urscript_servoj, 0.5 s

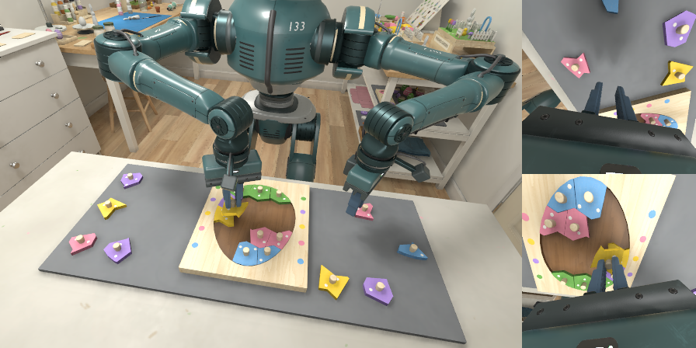R joints 92 14 -98 84 -87 83 -136, 476 -14 86, -1 -1 -100, 44 -90 1, 12. L joints 90 58 -95 110 -91 85 -67, 430 255 88, 0 -1 -100, 87 -49 0, 24. Torso joints 307. Base. Camera 885 113 529, -75 -12 -65, -19 98 4
servoj([1.6128, 0.2383, -1.7186, 1.4636, -1.5129, 1.4540, -2.3760]) # right
rq_move(227) # right
servoj([1.5786, 1.0135, -1.6661, 1.9221, -1.5882, 1.4783, -1.1714]) # left
rq_move(198) # left
set_torso([0.307])
set_base([0.000, 0.000, 0.0000])

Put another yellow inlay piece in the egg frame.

servoj([1.5729, -0.0975, -1.7069, 1.1713, -1.5166, 1.4517, -2.5237]) # right
rq_move(254) # right
servoj([1.5518, 1.1479, -1.6946, 1.6712, -1.5912, 1.4268, -1.8609]) # left
